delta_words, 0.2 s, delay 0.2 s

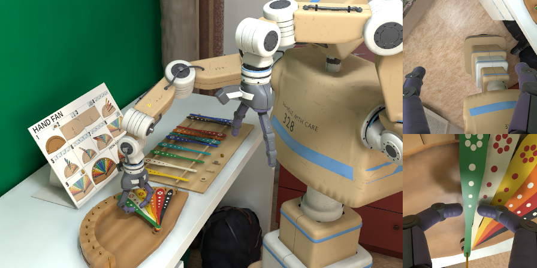R -201 919 1268, 0 100 0, 75 0 66, 18, tips 0 -17 130, 0 17 131. L 108 510 938, 0 100 0, -44 0 90, 126, tips 0 75 146, 0 -74 147. Base. Camera 1678, 0 46 89, 100 0 0

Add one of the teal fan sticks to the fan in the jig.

R right 4 up 15 away 14 ccw 1 open 1t500499500i500501500 L right 0 tipaway 0 B500500500
